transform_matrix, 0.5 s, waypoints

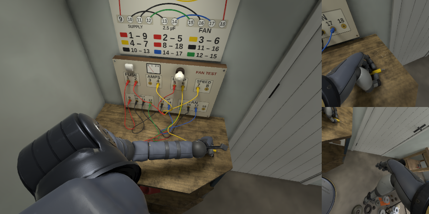R 361 -193 160, -14 -6 -99, 98 10 -14, 96, tips 15 -12 123, 21 106 124, 4 106 125, -13 107 122, -28 104 102. L 561 161 1, 28 -38 -88, -81 -59 0, 7, tips 18 -31 107, 18 -63 108, 6 -43 74, -10 -40 66, -21 -39 59. Base. Head 49 46. Camera 104 61 728, 45 53 -72, 76 -65 0
right matrix: -0.108 0.985 -0.137 0.361 0.993 0.101 -0.058 -0.193 -0.043 -0.143 -0.989 0.160; gripper: 0.096; thumb: 0.015 -0.012 0.123; index: 0.021 0.106 0.124; middle: 0.004 0.106 0.125; ring: -0.013 0.107 0.122; little: -0.028 0.104 0.102
left matrix: 0.524 -0.805 0.278 0.561 -0.710 -0.593 -0.379 0.161 0.470 0.001 -0.883 0.001; gripper: 0.007; thumb: 0.018 -0.031 0.107; index: 0.018 -0.063 0.108; middle: 0.006 -0.043 0.074; ring: -0.010 -0.040 0.066; little: -0.021 -0.039 0.059
base: 0.000 0.000 0.000
head: 0.860 0.799

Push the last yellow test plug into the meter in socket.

right matrix: -0.108 0.985 -0.137 0.361 0.993 0.101 -0.058 -0.193 -0.043 -0.142 -0.989 0.160
left matrix: 0.517 -0.810 0.276 0.560 -0.714 -0.586 -0.383 0.162 0.472 0.001 -0.882 -0.005; gripper: 0.005; thumb: 0.017 -0.034 0.107; index: 0.018 -0.060 0.108
head: 0.857 0.798
